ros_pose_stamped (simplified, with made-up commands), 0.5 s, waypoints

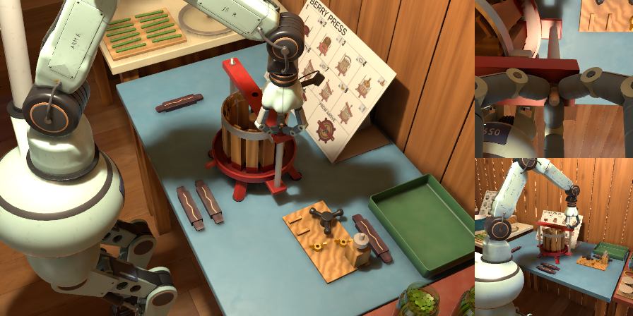R 408 -217 254, 0 0 -100, -47 -88 0, 10, tips 0 -13 132, 12 6 133, -11 6 133. Base. Camera -53 -998 1136, 28 62 -73, 91 -42 -1
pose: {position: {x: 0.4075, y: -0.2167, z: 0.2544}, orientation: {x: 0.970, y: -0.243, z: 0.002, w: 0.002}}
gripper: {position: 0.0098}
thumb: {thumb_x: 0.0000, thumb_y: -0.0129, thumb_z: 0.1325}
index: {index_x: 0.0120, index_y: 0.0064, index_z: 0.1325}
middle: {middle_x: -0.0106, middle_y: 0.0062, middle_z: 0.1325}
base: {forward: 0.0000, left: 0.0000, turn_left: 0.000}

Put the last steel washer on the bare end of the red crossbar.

pose: {position: {x: 0.4074, y: -0.2166, z: 0.2528}, orientation: {x: 0.970, y: -0.243, z: 0.001, w: 0.002}}
gripper: {position: 0.0270}
thumb: {thumb_x: 0.0000, thumb_y: -0.0218, thumb_z: 0.1329}
index: {index_x: 0.0195, index_y: 0.0111, index_z: 0.1330}
middle: {middle_x: -0.0194, middle_y: 0.0108, middle_z: 0.1329}
base: {forward: 0.0000, left: -0.0001, turn_left: 0.000}
